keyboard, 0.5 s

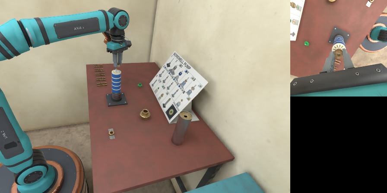R -110 372 798, 0 100 0, -55 0 -83, 24. Camera 624, 6 58 81, 99 -11 0

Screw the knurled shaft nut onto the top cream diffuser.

> a1 f4 w1 x6
